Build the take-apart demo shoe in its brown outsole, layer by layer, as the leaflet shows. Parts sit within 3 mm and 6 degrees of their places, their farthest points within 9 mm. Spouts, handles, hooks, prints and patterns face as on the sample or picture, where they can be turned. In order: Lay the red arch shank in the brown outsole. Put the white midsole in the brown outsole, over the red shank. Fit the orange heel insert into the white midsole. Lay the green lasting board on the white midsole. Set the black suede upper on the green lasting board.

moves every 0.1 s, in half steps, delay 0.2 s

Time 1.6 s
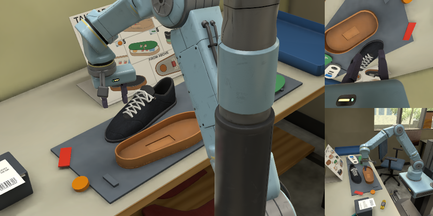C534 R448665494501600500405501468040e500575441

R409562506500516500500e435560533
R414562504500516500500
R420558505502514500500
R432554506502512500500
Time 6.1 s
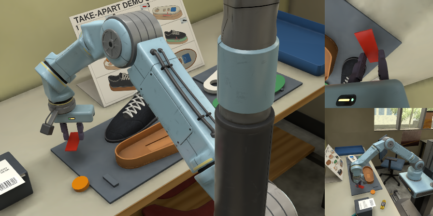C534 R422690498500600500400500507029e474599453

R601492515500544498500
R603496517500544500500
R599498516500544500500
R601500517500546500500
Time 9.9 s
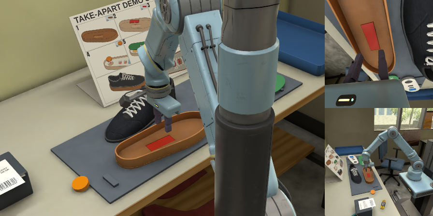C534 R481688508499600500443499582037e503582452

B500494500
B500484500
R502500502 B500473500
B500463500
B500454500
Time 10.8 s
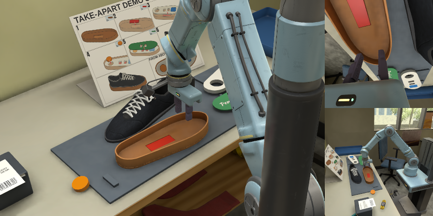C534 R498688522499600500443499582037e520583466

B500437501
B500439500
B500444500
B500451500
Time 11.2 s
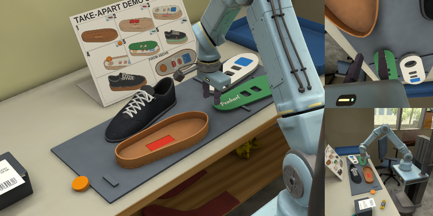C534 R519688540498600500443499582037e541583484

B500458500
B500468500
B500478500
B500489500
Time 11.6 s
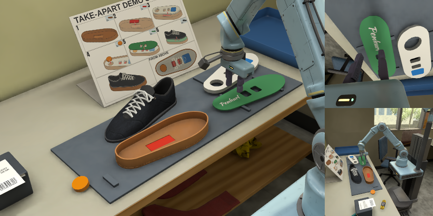C534 R537688554498600500443499582037e558583498

hold
hold
hold
hold
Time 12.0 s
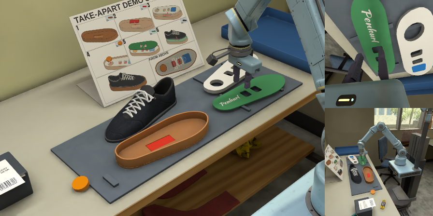C534 R541688558498600500443499582037e562583502

hold
R500496508500508500500
R500494520500518500491
R503492539500536500500
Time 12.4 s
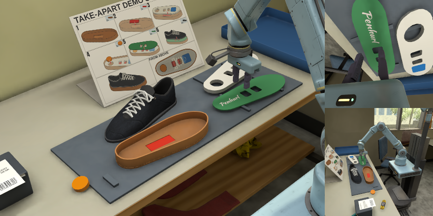C534 R541688558499600500443499582037e562583502

R504494554498550498500
R504496566498562498500
R504496574500570498500
R506496576500572498500
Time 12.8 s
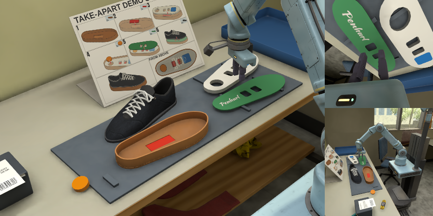C534 R542686567499600500470500595028e560586505

R504500574500570500500
R504502574500568500500
R505502570500564498500
R503504558502554498500
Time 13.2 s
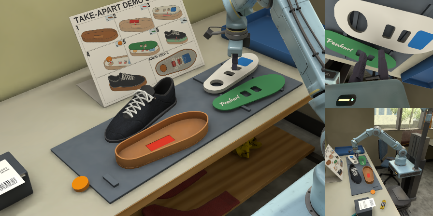C534 R543686584500600500524500597028e555596512

R504504543502542500500
R504504531500528500500
R503506519500518500500
R500504508
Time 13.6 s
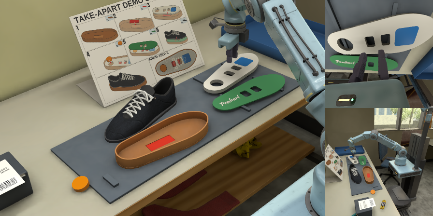C534 R543686595500600500558500581028e552607519

R500500502
hold
hold
R500508500
R502518498
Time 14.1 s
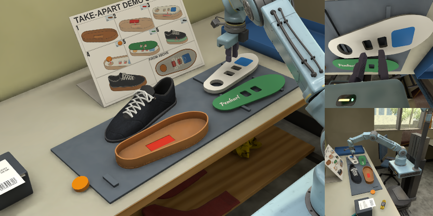C534 R543687597500600500562500578028e552610520

R503534496
R503544496502500500500e503510507
R500544498e502512509
R502534498e501512506
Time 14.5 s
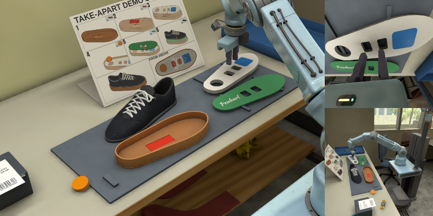C534 R544691597500600500562499578028e552612521

R500524500
R500516500
R500508500
hold
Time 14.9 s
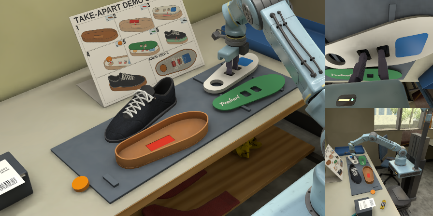C534 R544699596500600501562499578028e552614522

hold
R500500500500500500472
hold
hold
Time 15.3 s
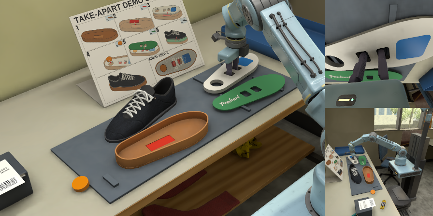C534 R544700596500600501562499579028e552615523

hold
hold
hold
R500492500
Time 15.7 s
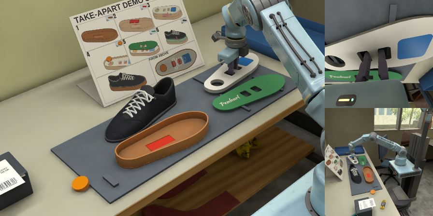C534 R544700596500600501562499579018e552615523

R500478500
R500460500
R500442500
R500442500
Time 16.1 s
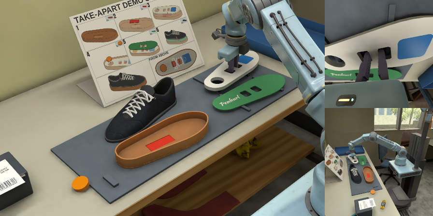C534 R544695596500600501562499578018e552613522

R500458500
R500478502
hold
hold
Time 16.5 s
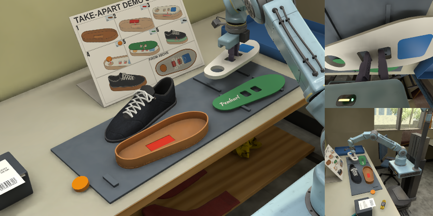C534 R544686596500600501562499578018e553609520

hold
hold
R494494491
R484488477500502500500
R470482454500506500500
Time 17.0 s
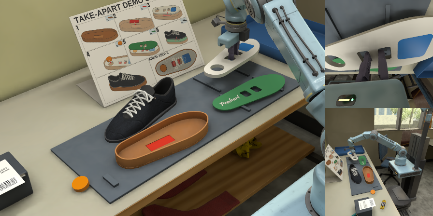C534 R544686596500600501562499578018e553609520

R458484433500506498500
R447486415500508498500
R440488405498508500500
R440492405498508500500
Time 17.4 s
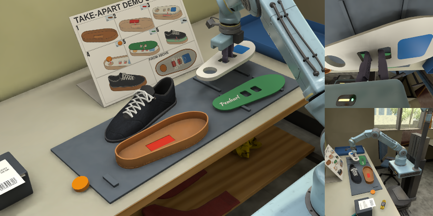C534 R536683585501600502565498576018e548601513

R439494403500510500500e472454434
R439496401500510500500
R441496403500510500500
R438498405498510500500
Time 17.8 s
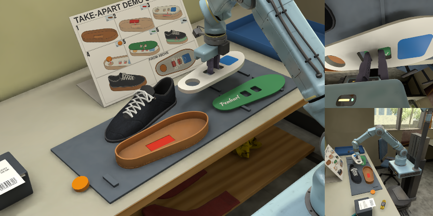C534 R523681564501600502570498571018e540590498

R437498403500508500500
R439500403500508500500
R441502403500508500500
R440502405500510500500
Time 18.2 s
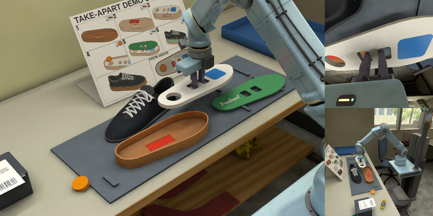C534 R510681543500600502575499566018e534583483

R439504403498510500500
R440506407498508500500
R445510414500508500500e462502430
R455512426500506500500e455512426
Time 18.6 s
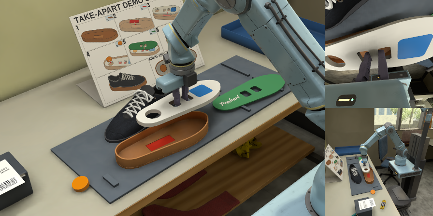C534 R497682522500600501579499561018e528580469

R464512440500504500500e459516435
R478512463500504500500e471514458
R487510481e482512476
R493506493e492508490
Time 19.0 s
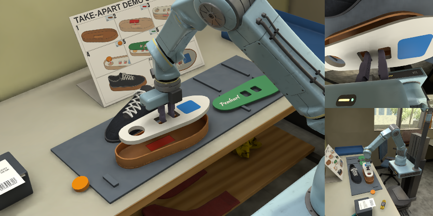C534 R488684507500600501582499557018e519581454

R498502498e496502497
R500500500
hold
R500502500
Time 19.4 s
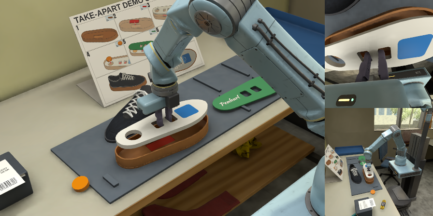C534 R487686505500600501582499557018e517583451

R500512502502500498500
R499524504505500497500
R499532504505500497500e470528488
R500532502503500496500
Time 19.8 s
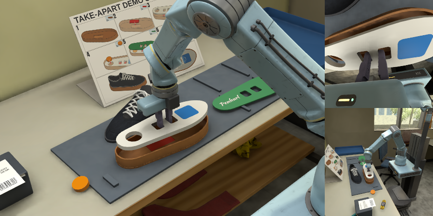C534 R487688506501600502582498557018e516584451

R498528500
R496520499500500502500
R498518498497500504500
R500522500497502504500
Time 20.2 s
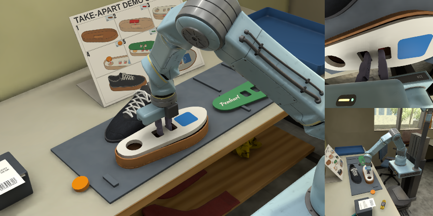C534 R486694506502600503582496557018e511589450

R502528500
R502532500498500502500
R500530500
R502524500
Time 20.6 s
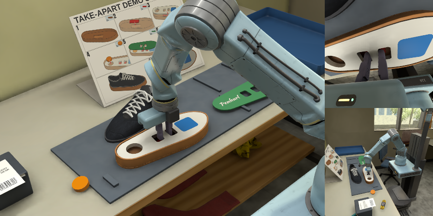C534 R486698506500600502583499556018e510590452

R502512500
R502504500502500498510
R502502500502500498506
hold
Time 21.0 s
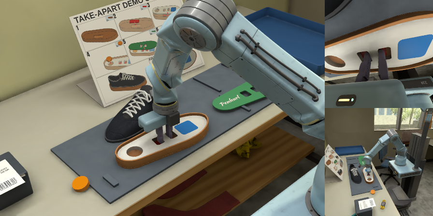C534 R486700506499600501582500557018e509591454

hold
hold
hold
R500488500
R502476500500500500528
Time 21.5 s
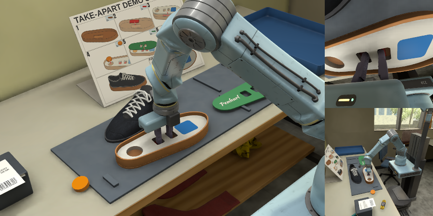C534 R486701506500600502582499557024e509592454

R496460497
R483452491500500498500
R458460472503498496500
R437470456503496494500e478516433
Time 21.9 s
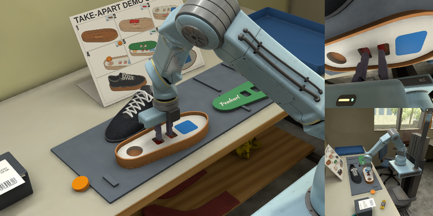C534 R486695506499600502582499557024e511589452

R423482443505496493500e461540415
R416492440506496491500e452558408
R414498439506496491500e455566416
R414502439505496493500e459570425
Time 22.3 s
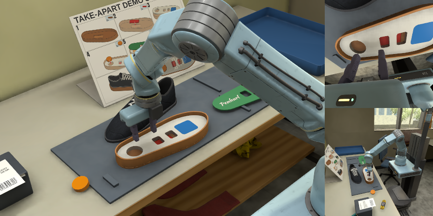C534 R472688495504600505581494559052e504595433

R414504437505494493500e462576432
R412506437505494493500e466578445
R417510442505496493500e467582457
R422512447503496493500e473574473
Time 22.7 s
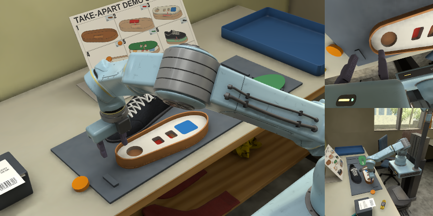C534 R455688484509599509579487561052e498607421

R437514456503496493500e477566483
R452514465e481554490
R468514476502498498500
R482510488
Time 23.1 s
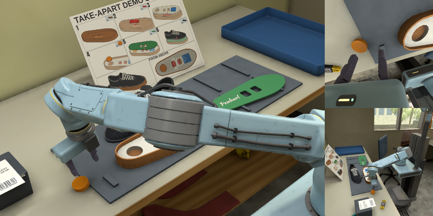C534 R439690472515598513576481562052e492623414

R493506497
hold
R500500500
hold
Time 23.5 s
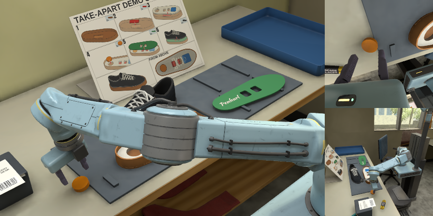C534 R434692468515598514575479563052e490628414

hold
R502510500
R504520503
R505530505500500498500
R505532505
R504528503
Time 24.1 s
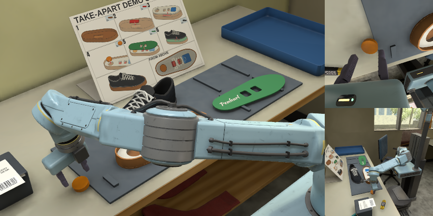C534 R434695468515598514575479563052e490629414

R502518502
R502508500
hold
R500500500
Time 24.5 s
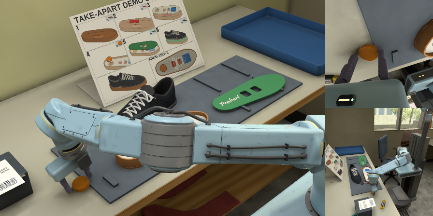C534 R435700469516598514575479563052e489632414

R500500502500500500460
R500500500500500500460
R500500500500500500460
R500500500500500500460
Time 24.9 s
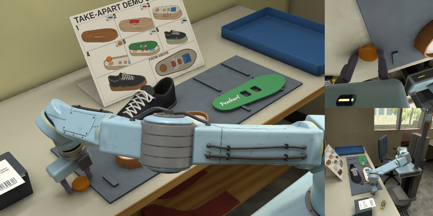C534 R435700469516598514575479563051e489632414

R500500500500500500490
R500500500500500500490
R500498500500500500490
R500490500
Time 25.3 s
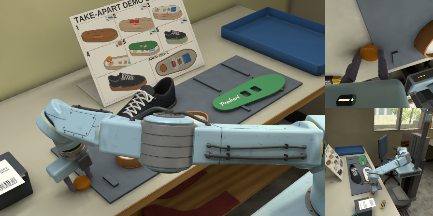C534 R435700469516598514575479563042e489632414

R500478500
R500464500
R500456500
R500464500
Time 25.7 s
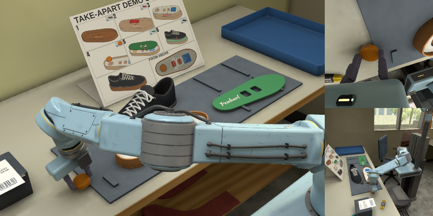C534 R435698469516598514575479563042e489631414

R500476500
hold
hold
hold
